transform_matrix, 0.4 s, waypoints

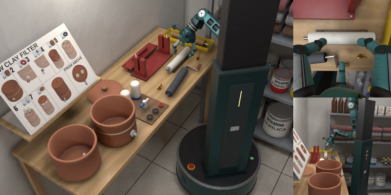R 277 182 877, 17 18 -97, 33 -94 -12, 84, tips 0 -51 153, 43 25 153, -43 25 153. Base. Camera -1302 530 2021, 73 -6 -68, -13 -99 -6
matrix: 0.929 0.330 0.165 0.277 0.299 -0.936 0.185 0.182 0.216 -0.122 -0.969 0.877; gripper: 0.084; thumb: 0.000 -0.051 0.153; index: 0.043 0.025 0.153; middle: -0.043 0.025 0.153
base: 0.000 0.000 0.000

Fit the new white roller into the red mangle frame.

matrix: 0.932 0.328 0.153 0.281 0.302 -0.938 0.171 0.188 0.200 -0.113 -0.973 0.871; gripper: 0.088; thumb: 0.000 -0.053 0.153; index: 0.045 0.026 0.153; middle: -0.045 0.026 0.153
